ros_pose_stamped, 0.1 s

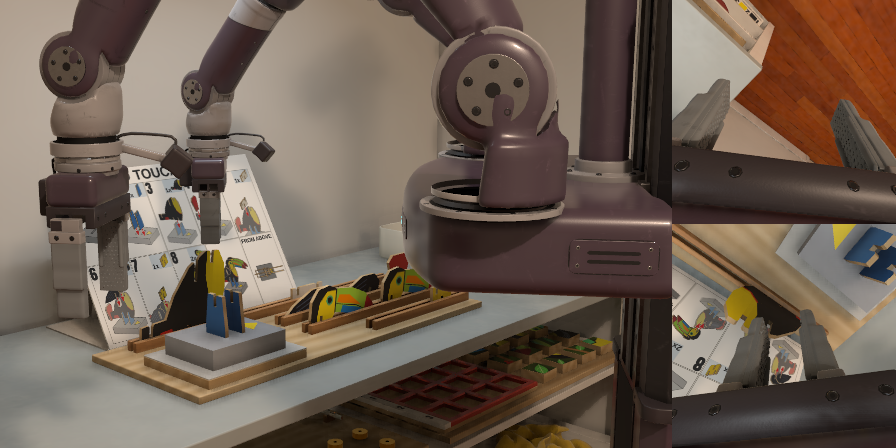R 489 -379 964, 0 0 -100, -22 98 0, 30. L 452 174 1017, 0 0 -100, 0 100 0, 94. Base. Camera 73 1065 1267, 15 -97 -19, -99 -15 0
right_pose: {position: {x: 0.4891, y: -0.3795, z: 0.9637}, orientation: {x: -0.111, y: 0.994, z: 0.001, w: 0.001}}
right_gripper: {position: 0.0303}
left_pose: {position: {x: 0.4518, y: 0.1740, z: 1.0174}, orientation: {x: 0.000, y: -1.000, z: -0.001, w: 0.001}}
left_gripper: {position: 0.0940}
base: {forward: 0.0000, left: 0.0000, turn_left: 0.000}

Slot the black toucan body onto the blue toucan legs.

right_pose: {position: {x: 0.5010, y: -0.3987, z: 0.9635}, orientation: {x: -0.193, y: 0.981, z: -0.003, w: 0.001}}
left_pose: {position: {x: 0.4516, y: 0.1739, z: 1.0174}, orientation: {x: 0.000, y: -1.000, z: -0.001, w: 0.001}}
base: {forward: 0.0001, left: 0.0001, turn_left: 0.000}
